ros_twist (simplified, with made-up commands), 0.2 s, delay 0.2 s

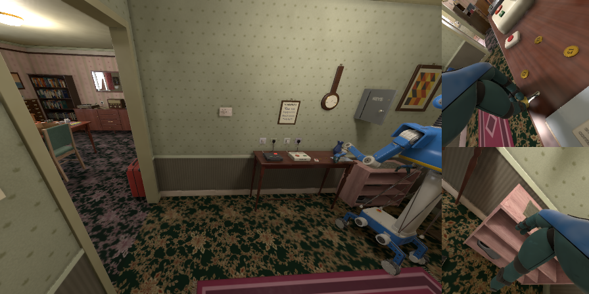R 212 -302 -26, -1 -4 -100, 98 -19 0, 96, tips 15 -12 123, 21 106 124, 4 106 125. L 506 298 16, -7 -2 -100, -9 -100 3, 2, tips 15 -37 124, 21 -55 125, 4 -52 125. Base. Camera -681 2005 838, 89 -22 -40, -22 -97 3

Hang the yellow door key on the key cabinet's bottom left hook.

right_twist: {linear: {x: 0.000, y: 0.000, z: 0.000}, angular: {x: 0.00, y: 0.00, z: 0.00}}
right_gripper: {position: 0.096}
right_thumb: {thumb_x: 0.000, thumb_y: 0.000, thumb_z: 0.000}
right_index: {index_x: 0.000, index_y: 0.000, index_z: 0.000}
right_middle: {middle_x: 0.000, middle_y: 0.000, middle_z: 0.000}
left_twist: {linear: {x: -0.006, y: 0.002, z: 0.000}, angular: {x: 0.00, y: 0.00, z: 0.00}}
left_gripper: {position: 0.000}
left_thumb: {thumb_x: 0.000, thumb_y: 0.000, thumb_z: 0.000}
left_index: {index_x: 0.000, index_y: 0.000, index_z: 0.000}
left_middle: {middle_x: 0.000, middle_y: 0.000, middle_z: 0.000}
cmd_vel: {linear: {x: 0.000, y: 0.000}, angular: {z: 0.00}}
